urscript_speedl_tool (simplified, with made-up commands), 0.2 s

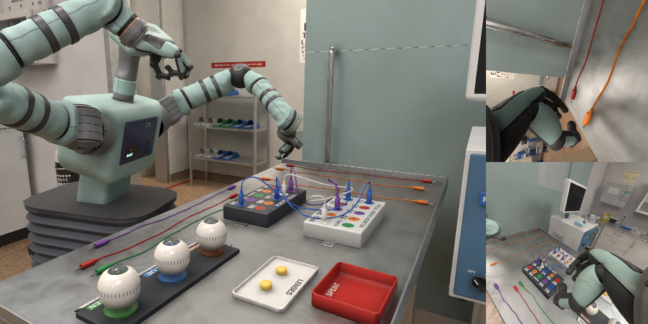R -150 2 863, 14 87 48, 96 0 -29, 10, tips 14 23 90, 15 56 91, 5 36 63. L 139 290 1386, -43 86 28, -55 -1 -84, 11, tips 15 -23 91, 15 -56 92, 5 -37 62. Base. Camera 1194, 0 21 98, 100 0 0

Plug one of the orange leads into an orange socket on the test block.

right: speedl(in_tool([0.000, 0.000, 0.000, 0.00, 0.00, 0.00]), a=5)
right: rq_move(223)
right: set_thumb([0.000, 0.000, 0.000])
right: set_index([0.000, 0.000, 0.000])
right: set_middle([0.000, 0.000, 0.000])
left: speedl(in_tool([0.004, 0.002, 0.010, 0.03, -0.20, 0.03]), a=5)
left: rq_move(221)
left: set_thumb([0.000, 0.000, 0.000])
left: set_index([0.000, 0.000, 0.000])
left: set_middle([0.000, 0.000, 0.000])
set_base([0.000, 0.000, 0.00])
